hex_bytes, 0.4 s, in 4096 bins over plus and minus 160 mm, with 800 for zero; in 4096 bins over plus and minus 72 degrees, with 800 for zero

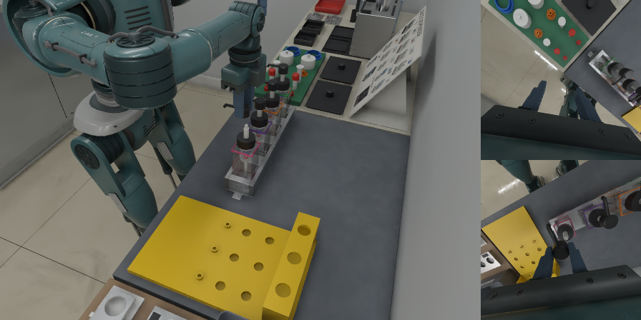R 7 481 696, -1 100 -1, 56 1 83, 29. L 67 423 1173, 1 100 0, 9 0 -100, 56. Base. Camera 740, 0 68 73, 100 0 0

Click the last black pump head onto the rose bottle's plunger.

7ED8917D1800800800CF98008008008008008007E7800800800
